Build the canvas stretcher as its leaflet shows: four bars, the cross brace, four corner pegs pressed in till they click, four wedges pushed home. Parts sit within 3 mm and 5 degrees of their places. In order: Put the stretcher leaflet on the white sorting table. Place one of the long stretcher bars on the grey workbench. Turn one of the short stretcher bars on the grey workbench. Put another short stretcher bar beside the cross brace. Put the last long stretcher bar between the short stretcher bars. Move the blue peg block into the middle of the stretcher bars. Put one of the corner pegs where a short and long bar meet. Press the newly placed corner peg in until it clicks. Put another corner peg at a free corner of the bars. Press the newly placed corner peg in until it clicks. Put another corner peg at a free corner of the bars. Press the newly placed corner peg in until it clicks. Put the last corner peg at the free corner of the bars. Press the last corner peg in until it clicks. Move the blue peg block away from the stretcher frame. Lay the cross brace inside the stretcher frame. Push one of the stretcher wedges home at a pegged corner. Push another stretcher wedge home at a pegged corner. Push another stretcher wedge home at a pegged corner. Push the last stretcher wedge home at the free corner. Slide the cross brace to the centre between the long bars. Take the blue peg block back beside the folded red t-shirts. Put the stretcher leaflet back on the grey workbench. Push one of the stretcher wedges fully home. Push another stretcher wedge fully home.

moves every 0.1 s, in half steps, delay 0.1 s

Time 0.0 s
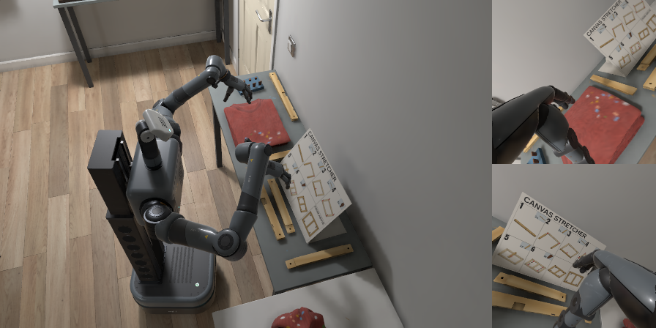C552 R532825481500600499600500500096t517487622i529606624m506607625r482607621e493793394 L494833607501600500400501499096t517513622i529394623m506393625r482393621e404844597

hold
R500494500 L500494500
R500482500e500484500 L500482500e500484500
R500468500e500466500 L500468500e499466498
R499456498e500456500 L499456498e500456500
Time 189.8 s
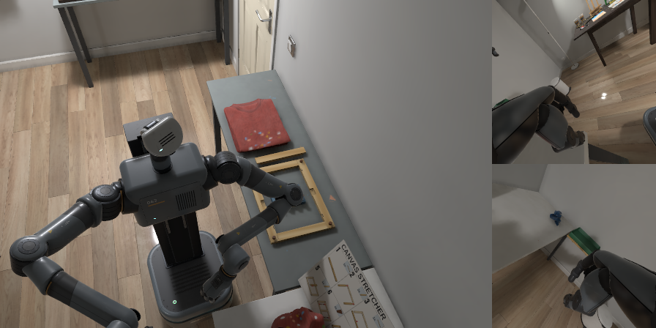C552 R440816292500600500545500411012t517527623i525567625m506544575r487540566e354761367 L478866380501600499575500566015t517475624i525432625m506456575r487460567e548829468

B501499572
B501499576
R501500502 B500499579
L501500502 B500499581
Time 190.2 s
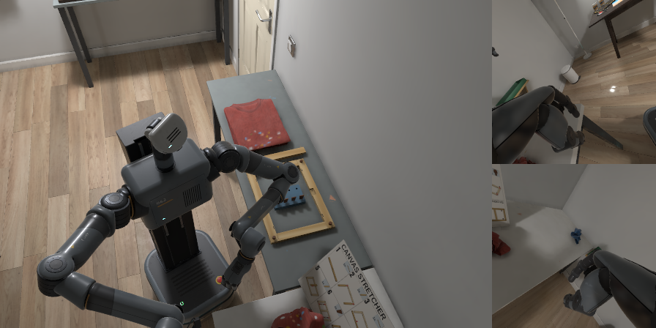C552 R478816299500600499564500423012t517527623i525567625m506544575r487540566e378761354 L497867394501600499559500581015t517475624i525432625m506456575r487460567e546829495

B501499582
R501498502 B501499582
B501499585
B501499585
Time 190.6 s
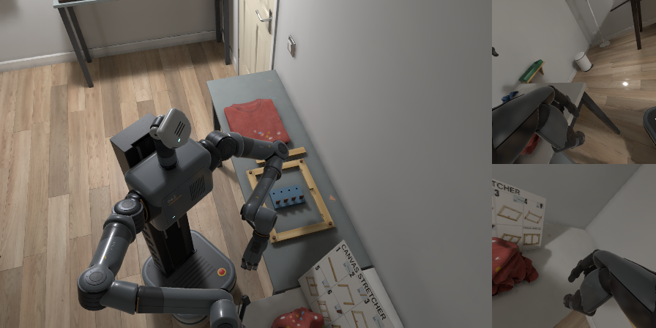C552 R519816318500600499581500441012t517527623i525567625m506544575r487540566e408761345 L513867414501600499537500593015t517475624i525432625m506456575r487460567e535829524

B501499583
B501499583
B501498582
B501498580
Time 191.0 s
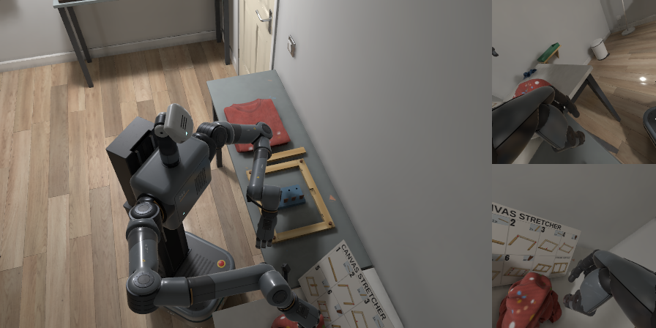C552 R554816346500600499593500464012t517527623i525567625m506544575r487540566e441761345 L525867437501600500512500599015t517475624i525432625m506456575r487460567e518829549

B502498577
B502498575
B501498571
B501498567
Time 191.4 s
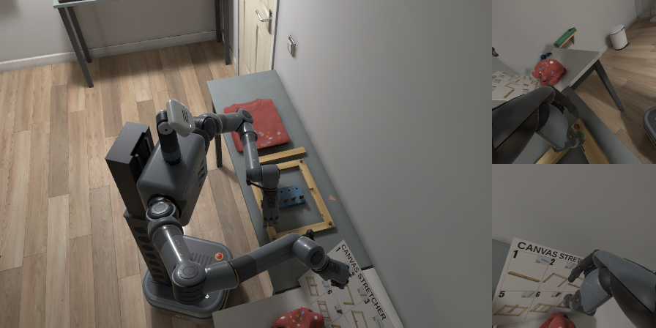C552 R580816380500600499599500487012t517527623i525567625m506544575r487540566e470761351 L529867461501600500488500599015t517475624i525432625m506456575r487460567e496829569

R497498499 B501498562
B502498558
R499500498 B502498552
B502498547
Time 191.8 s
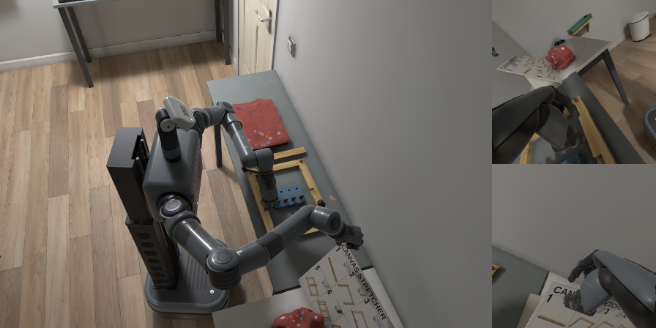C552 R594815411500600499600500506012t517527623i525567625m506544575r487540566e492761362 L529867481501600500469500595015t517475624i525432625m506456575r487460567e476829580

B502498543
L499498498 B502498537
R499500498 B501498530
R498500496 B501498524
